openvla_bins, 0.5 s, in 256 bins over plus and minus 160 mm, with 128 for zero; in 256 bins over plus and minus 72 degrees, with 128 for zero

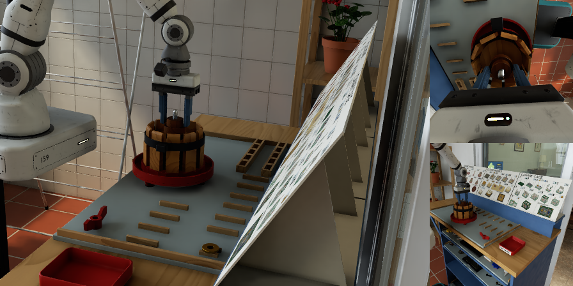R -100 -58 1455, -5 94 33, -96 -14 26, 51. Base. Camera 604, 6 -94 -33

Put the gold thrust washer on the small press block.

129 120 125 128 128 128 125 128 128 128
